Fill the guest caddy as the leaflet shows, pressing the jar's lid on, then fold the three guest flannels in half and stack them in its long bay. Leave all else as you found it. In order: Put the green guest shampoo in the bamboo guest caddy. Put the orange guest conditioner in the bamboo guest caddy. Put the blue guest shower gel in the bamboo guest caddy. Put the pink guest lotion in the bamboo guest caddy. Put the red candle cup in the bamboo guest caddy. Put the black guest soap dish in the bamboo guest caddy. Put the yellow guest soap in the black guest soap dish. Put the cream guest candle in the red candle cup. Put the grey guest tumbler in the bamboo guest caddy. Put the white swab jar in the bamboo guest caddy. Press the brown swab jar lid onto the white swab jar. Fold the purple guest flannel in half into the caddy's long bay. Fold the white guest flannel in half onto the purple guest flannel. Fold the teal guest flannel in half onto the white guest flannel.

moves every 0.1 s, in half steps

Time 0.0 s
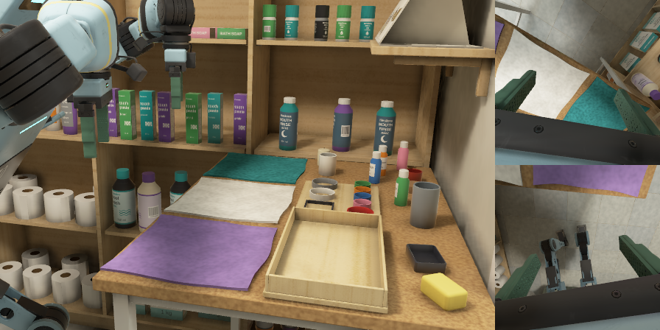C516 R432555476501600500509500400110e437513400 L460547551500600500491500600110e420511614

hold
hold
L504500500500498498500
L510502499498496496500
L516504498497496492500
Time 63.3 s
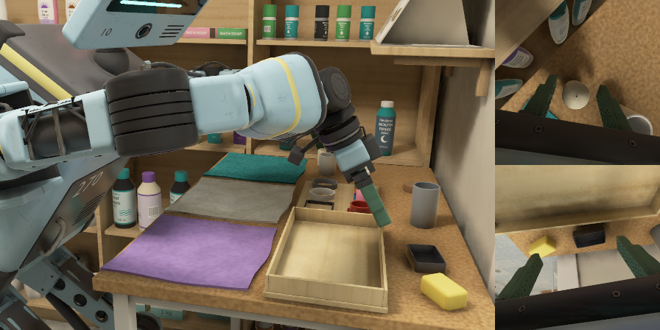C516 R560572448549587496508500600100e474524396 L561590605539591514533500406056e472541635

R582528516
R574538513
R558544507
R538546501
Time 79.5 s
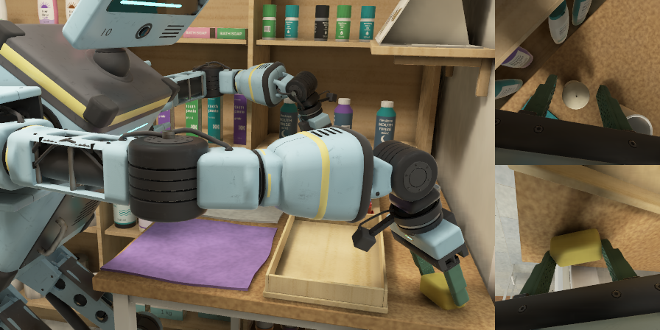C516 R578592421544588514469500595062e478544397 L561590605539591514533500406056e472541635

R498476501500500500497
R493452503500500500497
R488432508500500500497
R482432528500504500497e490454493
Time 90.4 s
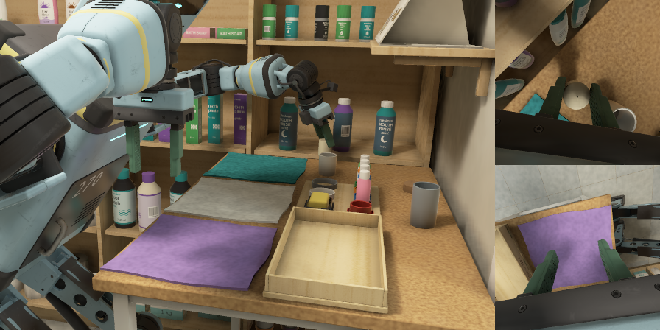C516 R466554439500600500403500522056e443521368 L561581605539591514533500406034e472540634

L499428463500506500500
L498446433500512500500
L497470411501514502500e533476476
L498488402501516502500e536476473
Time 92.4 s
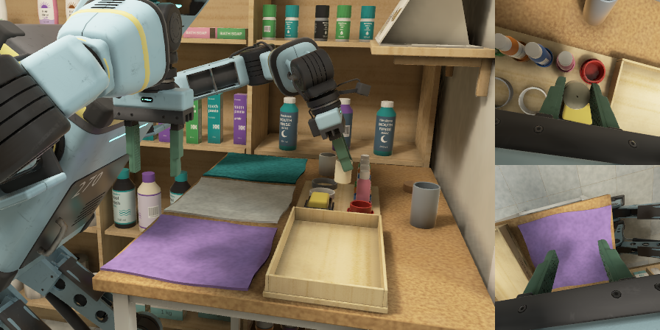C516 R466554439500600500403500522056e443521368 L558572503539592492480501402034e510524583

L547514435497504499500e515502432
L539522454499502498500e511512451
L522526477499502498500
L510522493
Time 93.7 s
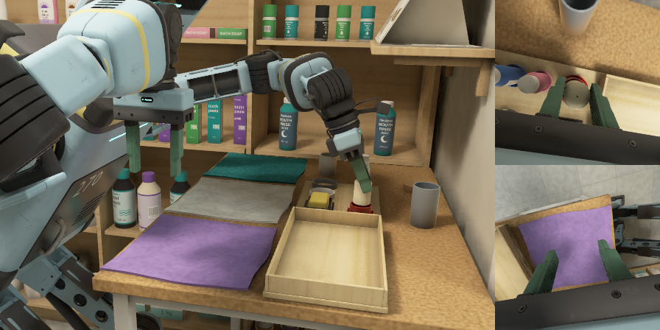C516 R466554439500600500403500522056e443521368 L565580495540591491478500402034e513528571

L500510500
L500510500
L500512500
L500510500
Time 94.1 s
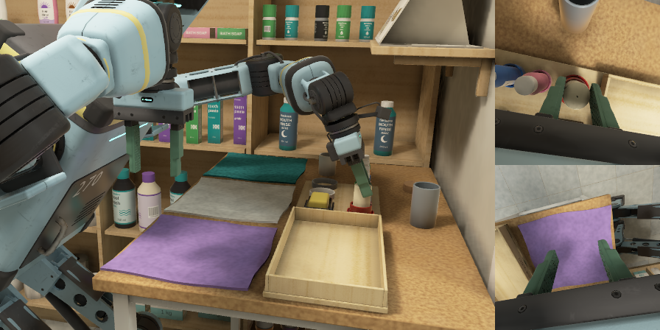C516 R466554439500600500403500522056e443521368 L565582495539592491478500402034e514529571

L500510500
L500510500
L500512500
L501510502
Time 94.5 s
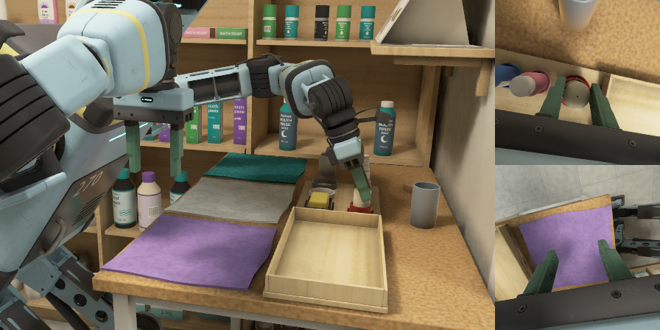C516 R466554439500600500403500522056e443521368 L565584495539592491478500402034e514530571

L501510502
L498510501
L498512501
L500512500
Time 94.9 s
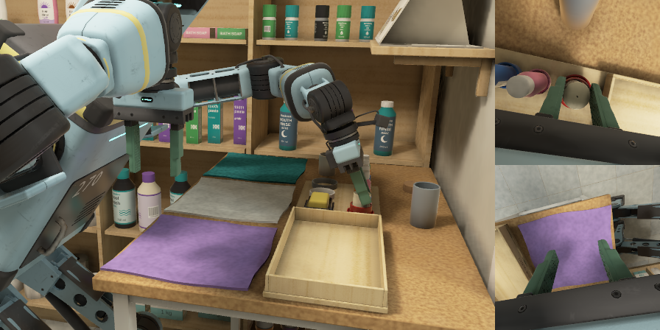C516 R466554439500600500403500522056e443521368 L565586495540591491478500403034e514531571

L500500500
hold
hold
hold
hold
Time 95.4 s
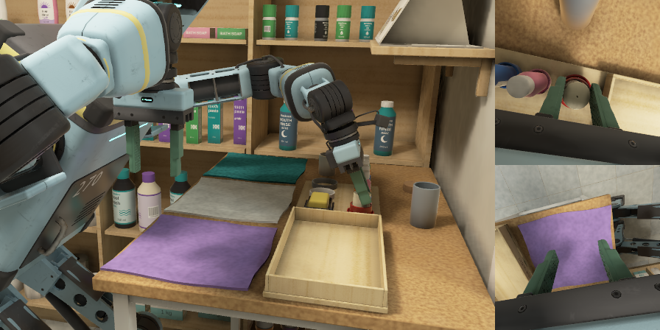C516 R466554439500600500403500522056e443521368 L565586495539592491478500402034e514531571

hold
L500500500500500500510
L500500500500500500507
hold
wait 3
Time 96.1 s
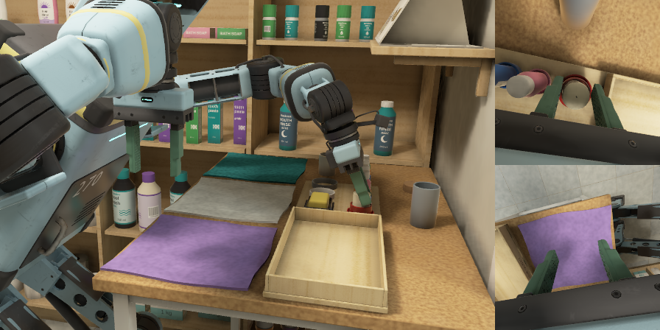C516 R466554439500600500403500522056e443521368 L565586495539592491478500402041e514531571

L498484501
L496466502
L498440501
L502428504499500498509
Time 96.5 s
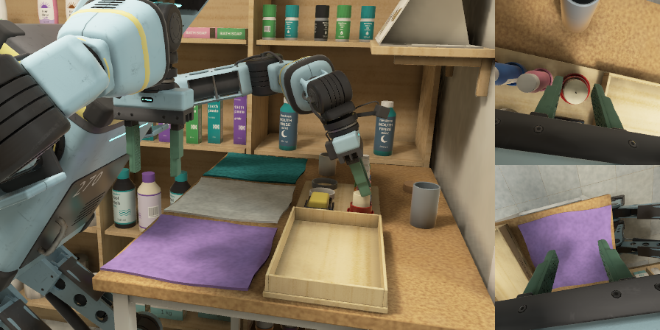C516 R466554439500600500403500522056e443521368 L565579496539592491478500402041e513528572

L514440502499504492500
L528464505495506485513
L537480505493508479500
L542488505492510477509
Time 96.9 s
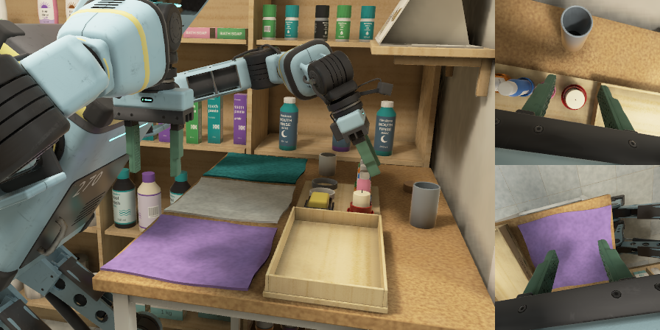C516 R466554439500600500403500522056e443521368 L570570496548587487474499403059e512525574

L546492504495510478500
L547496503495510478508
L548502500493510479500
L550512499494508481500e502514505
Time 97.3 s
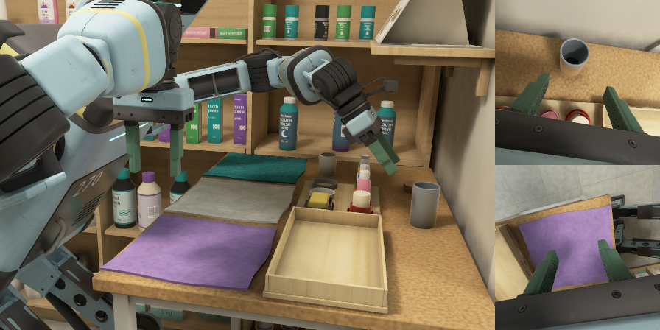C516 R466554439500600500403500522056e443521368 L580569497559578479467500406076e512528578

L558532493
L563550485498502496500
L559556485
L547546488
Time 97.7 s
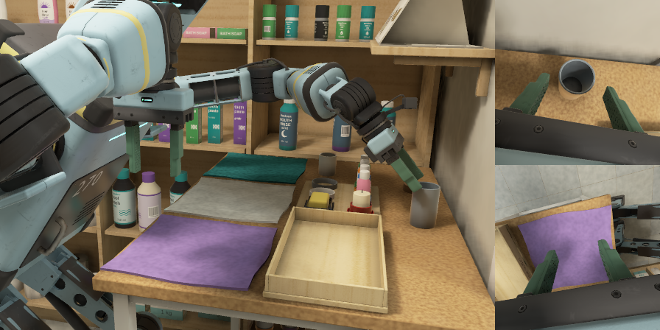C516 R466555439500600500403500522056e443521368 L592578495562575477465500406076e514534572

L533532490
L518520492
L509508496
hold
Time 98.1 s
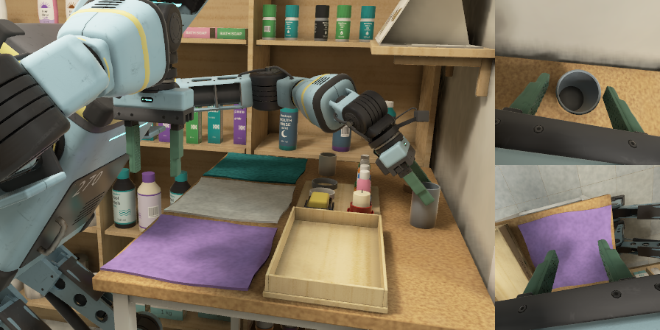C516 R466554439500600500403500522056e443521368 L597583493563574476465500406076e515538567

L500500500
hold
L500500500500500500495
hold
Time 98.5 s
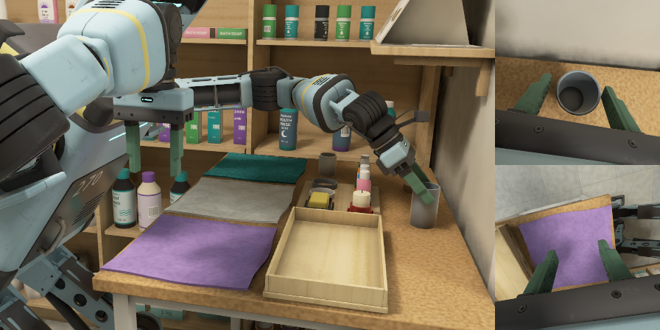C516 R466554439500600500403500522056e443521368 L597583493563574476465500406071e515538567

L500500500500500500495
hold
L500500500500500500495
hold
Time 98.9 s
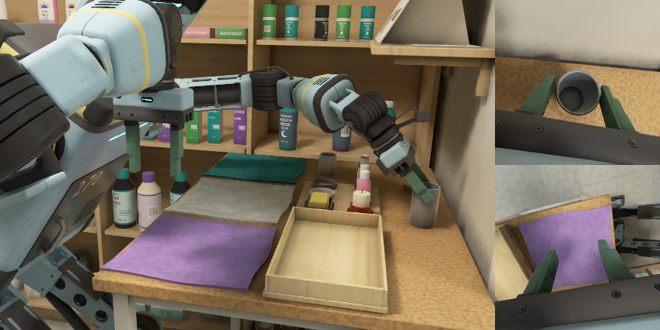C516 R466554439500600500403500522056e443521368 L597583493563574476465500406061e515538567

L500500500500500500495
hold
L500500500500500500495
hold
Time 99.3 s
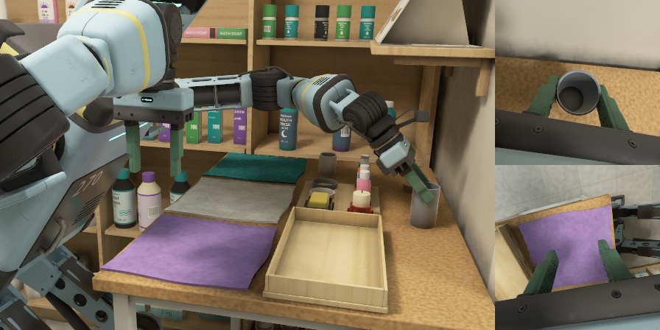C516 R466554439500600500403500522056e443521368 L597583493563574476465500406051e515538567

L500500500500500500495
hold
L500500500500500500495
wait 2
L497486497
L491468491
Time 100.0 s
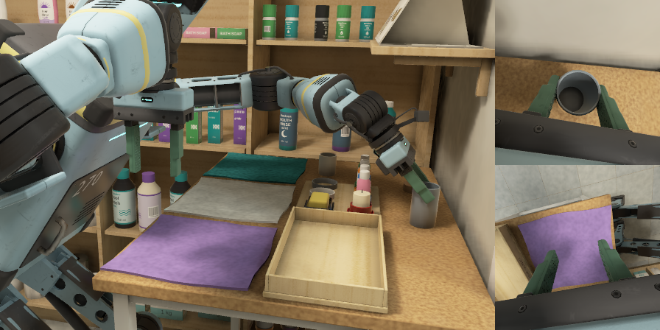C516 R466554439500600500403500522056e443521368 L597582493563574477465500406050e515538567

L477448478
L463440466500502500500
L447450451500506500500
L434466442500512500500e494470487
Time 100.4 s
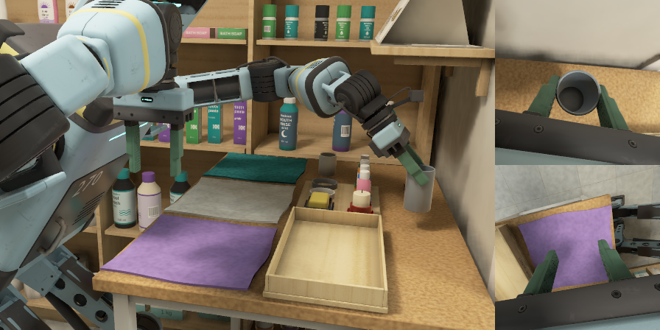C516 R466554439500600500403500522056e443521368 L590571486562574475463500407050e515532565

L423480445500514500500
L414484455500512500500
L409490477
L405494499
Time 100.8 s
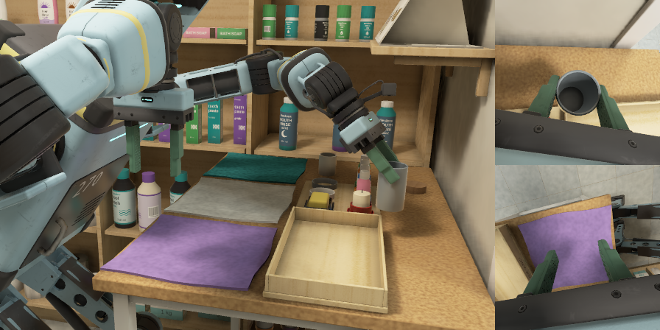C516 R466554439500600500403500522056e443521368 L572567477560574470456500410050e514527566

L405498512
L407500522e491482539
L413500537501498502500e489482544
L426500555501494502500e486482552
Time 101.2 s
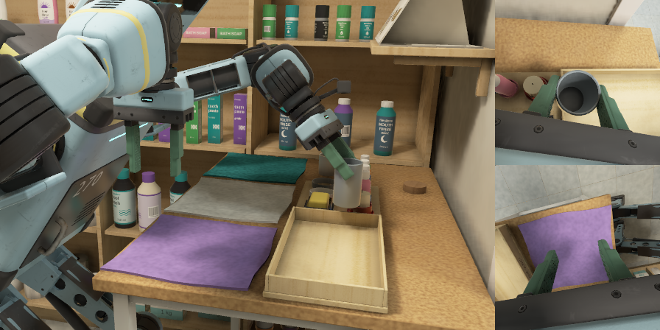C516 R466554439500600500403500522056e443521368 L552567481561574470456500410050e512523574

L453502576501488502500
L481502594501480502500
L498502604501478502500
L506500602501478502500e473504578
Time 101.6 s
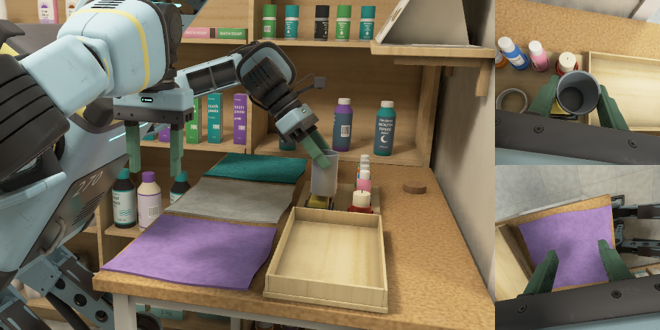C516 R466554439500600500403500522056e443521368 L545567499563574477467500406050e508523589

L511500603500478500500e469504573
L515502601500478500500e468508569
L518502599500480500500e465512568
L521502600500482500500e460514568
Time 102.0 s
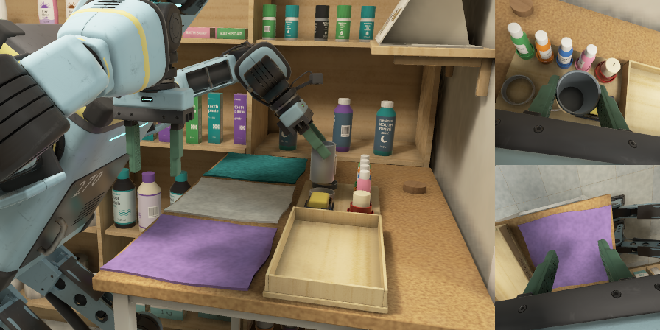C516 R466554439500600500403500522056e443521368 L548567521566574487482499402050e501525604

L521502600501482502500
L521504596501482502500
L519514577502486499500
L514526555502492499500
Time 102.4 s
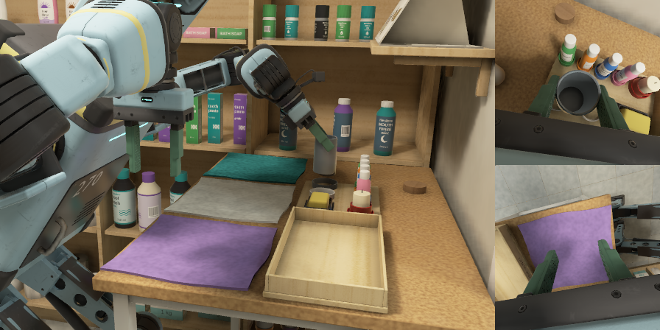C516 R466554439500600500403500522056e443521368 L552569541567574496494500400050e493529617

L508528532500496500500
L504522514
L502512504
hold
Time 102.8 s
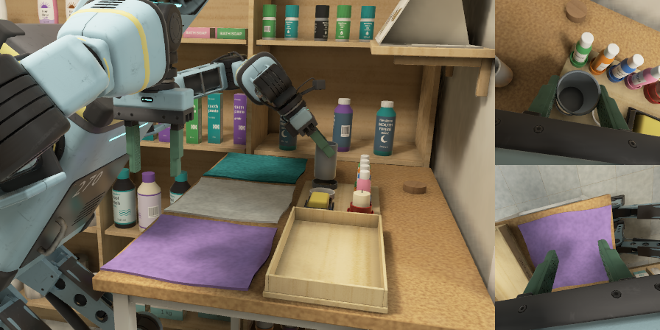C516 R466554439500600500403500522056e443521368 L553574545567574497495500400050e491532620

L499500498
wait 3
L500502500
L500506500
L500510500
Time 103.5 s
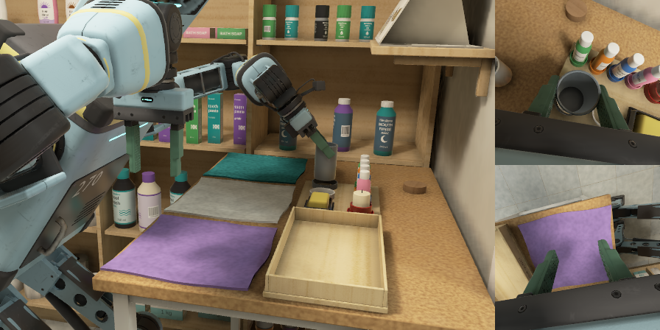C516 R466554439500600500403500522056e443521368 L553574545567575497495500400050e491533620

L500510500
L500508500e498494501
L500510500e500498500
L500508500e500500500
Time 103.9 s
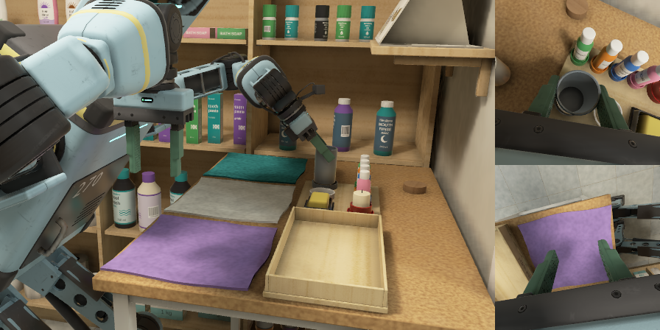C516 R466554439500600500403500522056e443521368 L553576545567574497495500400050e491533619

L500510500e502506499
L500510500e502508499
L500510500e500502500
L500510500
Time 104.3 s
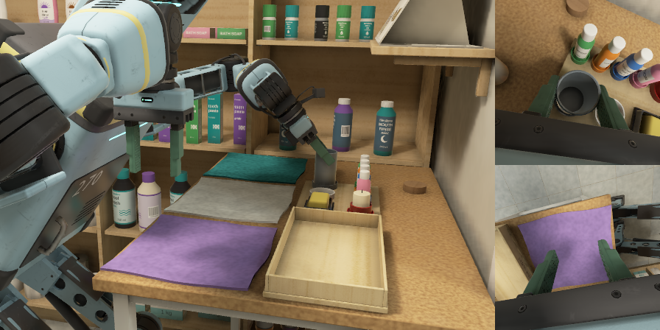C516 R466555439500600500403500522056e443521368 L553579545567575497495500400050e491533620

L500508500
L500510500
L500510500
L500500500
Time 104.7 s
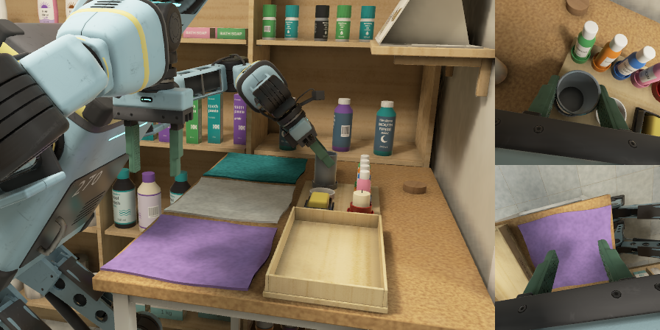C516 R466554439500600500403500522056e443521368 L553580545567574497495500400050e491534619

hold
hold
hold
hold
hold
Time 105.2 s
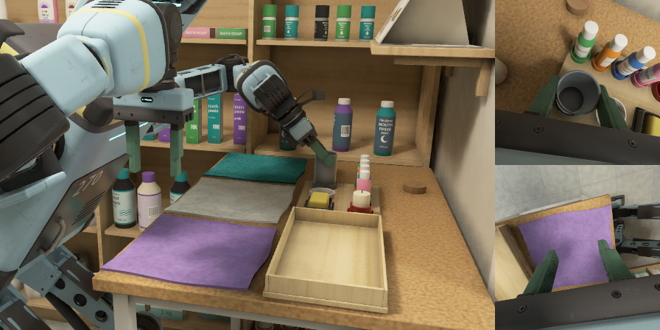C516 R466554439500600500403500522056e443521368 L553580545567574497495500400050e491534619

L500500500500500500512
hold
hold
hold
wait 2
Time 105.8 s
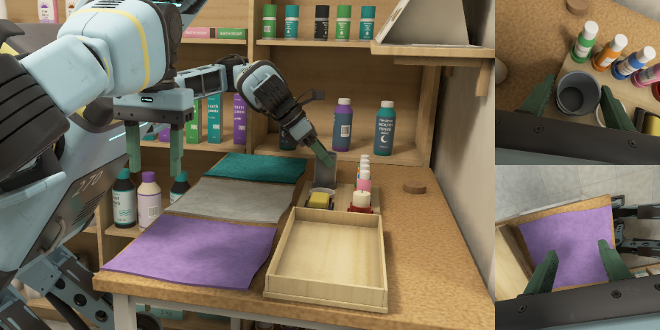C516 R466554439500600500403500522056e443521368 L553580545567574497495500400062e491534619

L491486500
L479470503
L470452511
L468444527502496504503
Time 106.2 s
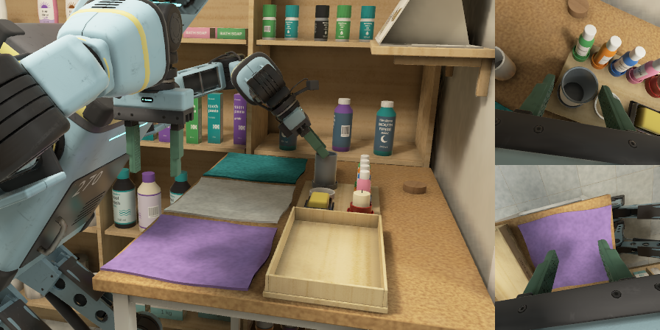C516 R466554439500600500403500522056e443521368 L549572547567574497496500400062e489532621

L484462551499488512500
L500486574498482521506
L514504590498480525500e468504526
L518508593499478527503e471504524
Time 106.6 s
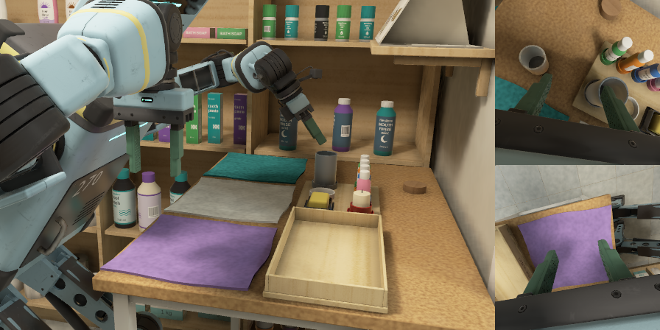C516 R466554439500600500403500522056e443521368 L549569563555584504509499400072e482532627

L520514589498478525500e479504516
L522524584499478522500e489510509
L529548564500486515500e494516507
L534570546
